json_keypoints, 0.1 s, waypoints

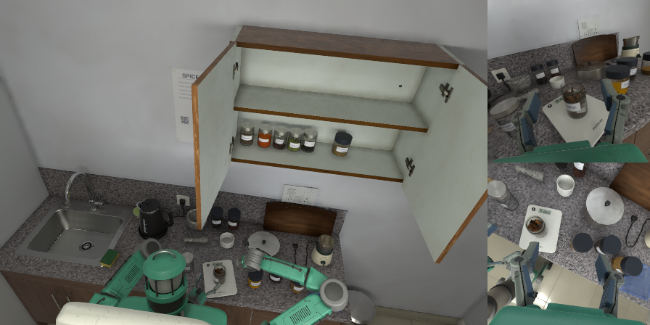R 445 -249 1145, 51 14 -85, 26 -96 0, 90. L 410 -72 1010, 93 -37 0, -37 -93 0, 95. Base. Camera -485 -255 2448, 80 5 -60, 11 -99 6
{"right": {"points": [383.5, -265.5, 1246.6, 430.8, -195.9, 1145.0, 459.7, -301.7, 1145.2]}, "left": {"points": [298.5, -27.6, 1010.0, 389.0, -125.1, 1010.4, 431.2, -18.0, 1010.2]}, "base": [0.0, 0.0, 0.000]}

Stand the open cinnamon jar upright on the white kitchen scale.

{"done": true}
